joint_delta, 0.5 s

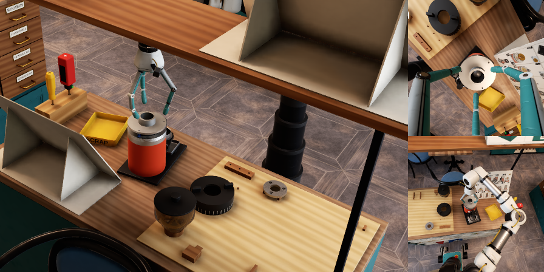R joints 92 52 -80 90 -89 101 -76, 541 -249 1073, 0 0 -100, 41 -91 0, 84, tips 0 -49 200, 42 24 199, -42 24 199. Torso joints 401. Base. Camera 1653 625 1991, -70 -42 -58, -55 83 6

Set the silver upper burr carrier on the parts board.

R496509499504495493520498t500502500i498499500m502499500 B500500500
